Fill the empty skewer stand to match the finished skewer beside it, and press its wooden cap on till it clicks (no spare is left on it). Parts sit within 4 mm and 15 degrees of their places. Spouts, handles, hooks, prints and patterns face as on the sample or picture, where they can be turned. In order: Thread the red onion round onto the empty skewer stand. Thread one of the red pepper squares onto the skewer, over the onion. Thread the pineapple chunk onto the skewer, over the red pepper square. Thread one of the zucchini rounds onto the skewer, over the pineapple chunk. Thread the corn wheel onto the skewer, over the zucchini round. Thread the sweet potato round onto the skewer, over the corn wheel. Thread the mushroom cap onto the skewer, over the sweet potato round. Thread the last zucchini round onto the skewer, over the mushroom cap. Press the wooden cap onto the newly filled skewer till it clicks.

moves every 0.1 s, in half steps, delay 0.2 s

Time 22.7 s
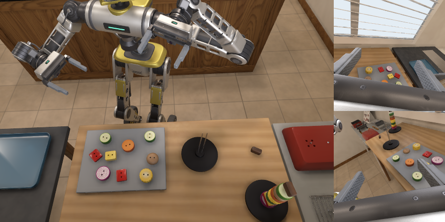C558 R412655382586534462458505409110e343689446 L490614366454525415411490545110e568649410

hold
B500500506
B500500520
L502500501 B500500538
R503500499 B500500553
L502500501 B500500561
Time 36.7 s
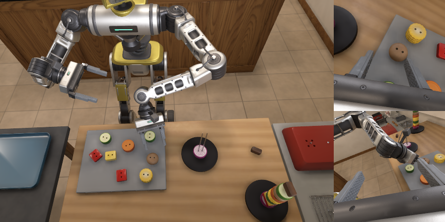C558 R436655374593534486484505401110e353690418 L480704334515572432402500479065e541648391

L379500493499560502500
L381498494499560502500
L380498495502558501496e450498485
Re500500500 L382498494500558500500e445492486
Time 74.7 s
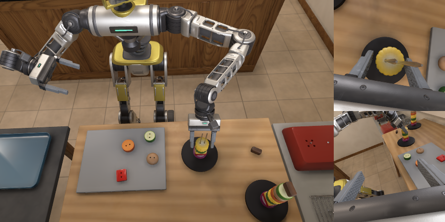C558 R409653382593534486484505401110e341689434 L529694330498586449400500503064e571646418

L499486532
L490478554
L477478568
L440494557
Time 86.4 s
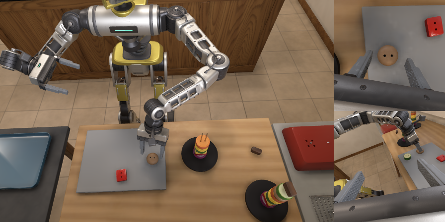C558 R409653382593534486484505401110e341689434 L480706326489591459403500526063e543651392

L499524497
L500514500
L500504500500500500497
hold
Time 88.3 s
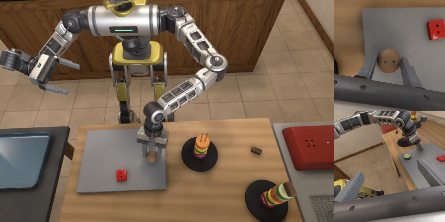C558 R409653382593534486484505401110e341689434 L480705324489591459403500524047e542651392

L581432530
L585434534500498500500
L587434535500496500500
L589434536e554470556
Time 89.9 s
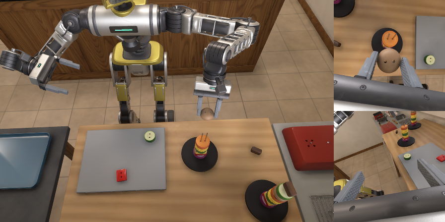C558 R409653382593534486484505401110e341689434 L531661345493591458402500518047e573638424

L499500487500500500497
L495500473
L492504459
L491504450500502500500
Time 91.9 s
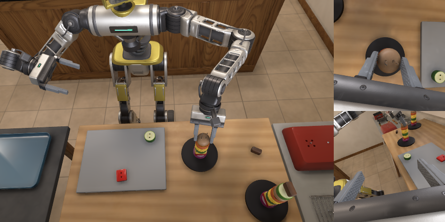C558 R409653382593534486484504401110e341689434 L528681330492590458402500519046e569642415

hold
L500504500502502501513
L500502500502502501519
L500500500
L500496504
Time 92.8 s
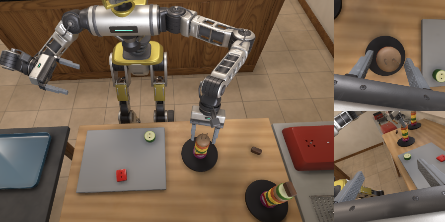C558 R409653382593534486484505401110e341689434 L529682331492591459402500520065e569643416

L462504580500520500500
L427530575502542501500
L405546565502552501500
L398550556500554500500
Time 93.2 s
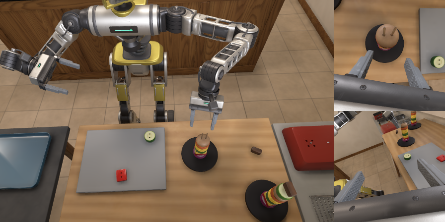C558 R409653382593534486484504401110e341689434 L526680345490590458403500525065e574643425

L392556536500554500500e482510461
L389558516502554501500
L392554492502554501500
L400552477500552500500
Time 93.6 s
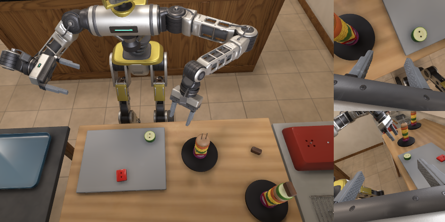C558 R409653382593534486484504401110e341689434 L505690357475591466420500560065e573646422

L414542472500542500500
L434532475499532502500
L458520482499522502500
L478512490500514500500
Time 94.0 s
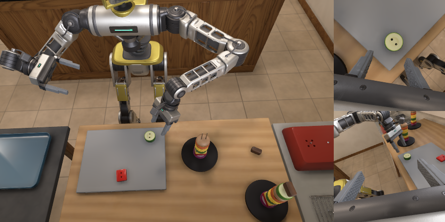C558 R409653382593534486484505401110e341689434 L484701353465591478447500585065e562650407

L491504496
L498502499
L500500500
hold
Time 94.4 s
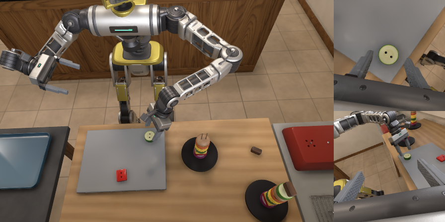C558 R409653382593534486484505401110e341689434 L478704351462591482457500590065e557652402

L498502499
L495510496
L491522495500500500496
L489530494
L491532495
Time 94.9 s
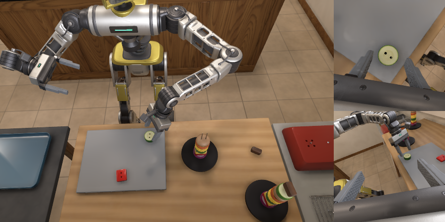C558 R409653382593534486484505401110e341689434 L477705350462591482457500590065e557653402

L494530498
L498524499e500502500
L500514500
L500504500500500500497
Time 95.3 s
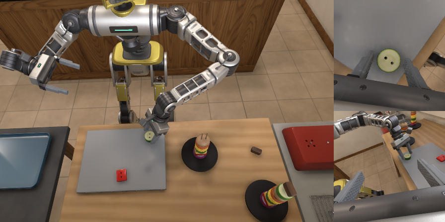C558 R409653382593534486484505401110e341689434 L475711349462591482457500590061e555656401

hold
hold
hold
hold
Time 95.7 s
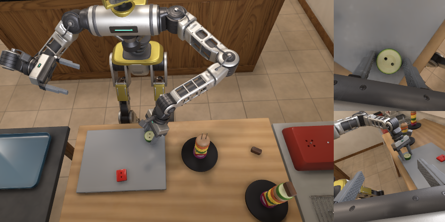C558 R409653382593534486484505401110e341689434 L475713349462591482457500590058e555655401

L500500500500500500485
hold
hold
hold
L501494498500496500497
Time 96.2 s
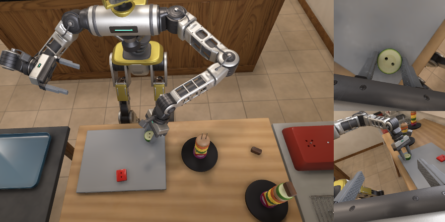C558 R409653382593534486484505401110e341689434 L475713349462591482457500590045e555655401

L501484498500490500500
L501468496500480500500
L503452497500468500500
L514440497500456500500
L531430492498448499500
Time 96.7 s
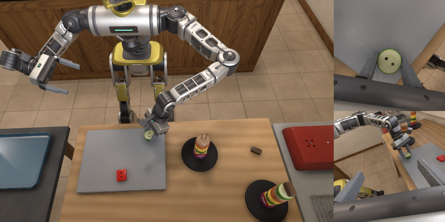C558 R409653382593534486484505401110e341689434 L475710349464591479450500587045e555654401

L548430490500444500500
L559436490500442500500
L566440489500442500500
L568442489500442500500
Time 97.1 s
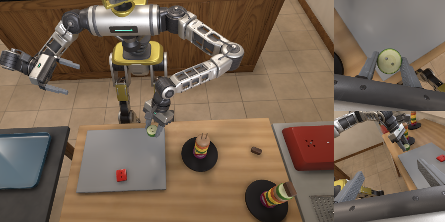C558 R409653382593534486484505401110e341689434 L481696348473591467423500563045e558648403

L570442490500442500500
L569442492500442500500
L569442492500442500500e507470511
L569442494500442500500e507470511
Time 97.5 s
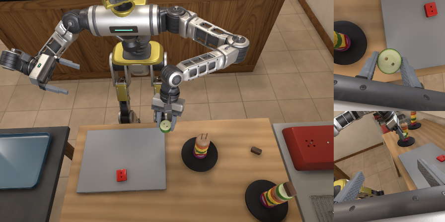C558 R409653382593534486484505401110e341689434 L496683346489591459403500526045e562642407

L569442494500442500500e502470507
L564444494500444500500
L555452495500452500500
L544462497501462498500
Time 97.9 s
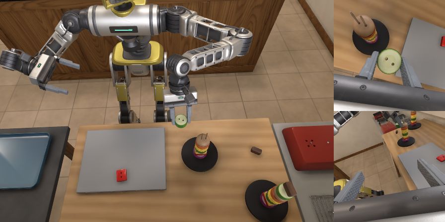C558 R409653382593534486484505401110e341689434 L511671344507590458401500483045e564636409

L533474497501474498500
L518484498500484500500
L509492499500492500500
hold
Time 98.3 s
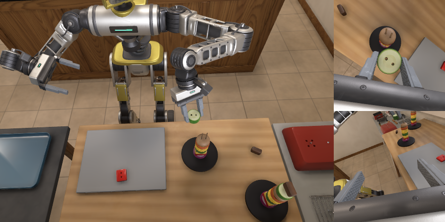C558 R409653382593534486484505401110e341689434 L521662344519591462411500455045e563633409

hold
hold
L506502489500500500495
L514502475
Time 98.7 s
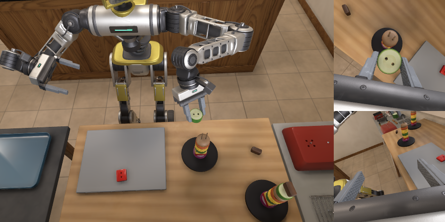C558 R409653382593534486484505401110e341689434 L522661343520591463412500452045e563632409

L522502463
L525504456500500500504
L525506456
L523508462
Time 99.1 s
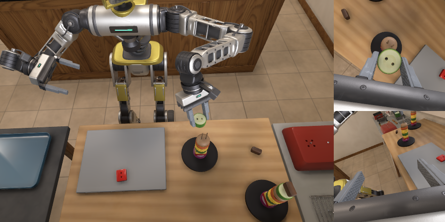C558 R409653382593534486484505401110e341689434 L525662338520591463412500452044e562633408

L516510474
L508512484
L503516493
L501522498
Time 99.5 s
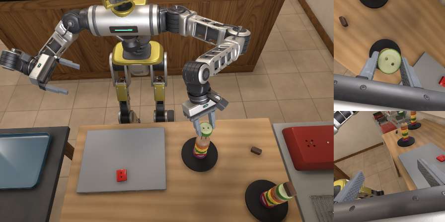C558 R409653382593534486484505401110e341689434 L529664331520591463412500452043e560633406

L501532503
L500540500
L500550500
L502556501
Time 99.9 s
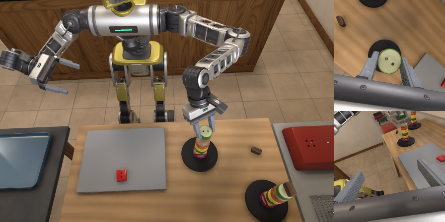C558 R409653382593534486484504401110e341689434 L529668330520590462412500452043e561635406

L502552501
L502542501
L502530501
hold
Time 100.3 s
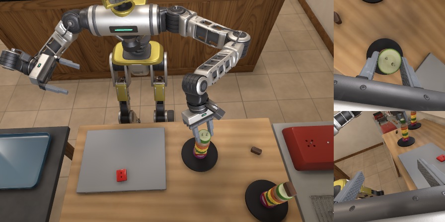C558 R409653382593534486484504401110e341689434 L529676330520590462412500452043e562639407

hold
L502506501502500501514
L502502501502500501520
hold
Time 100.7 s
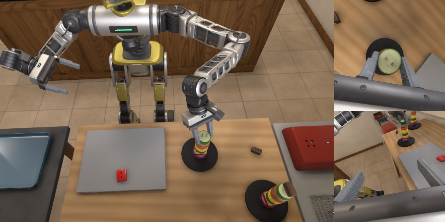C558 R409653382593534486484504401110e341689434 L529678330520590462412500452044e562639407

L497494503
L491490514
L486486527
L482480547e511486515
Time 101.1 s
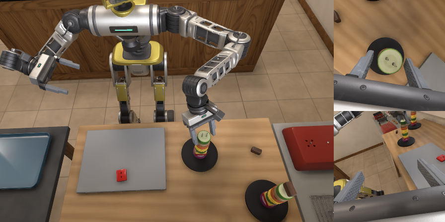C558 R409653382593534486484505401110e341689434 L529678331520591463412500452063e562639407

L486484565500502500500e520486527
L516508572502514501500
L552538571502530501500
L576554565502538501500
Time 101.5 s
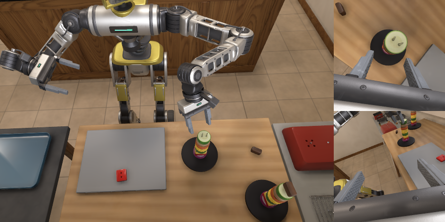C558 R409653382593534486484505401110e341689434 L526674342520590462411500453063e565637411

L583560557500540500500
L588558538500540500500
L595556514500540500497
L599552486500540500500
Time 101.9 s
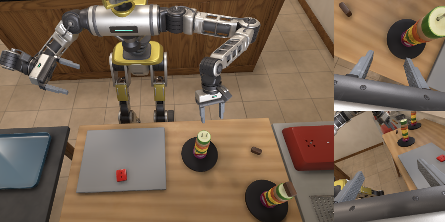C558 R409653382593534486484505401110e341689434 L542686355509591458402500479063e578643433

L599548464500542500500
L596542450501542498500
L593540445501542498500
L589538444500540500500
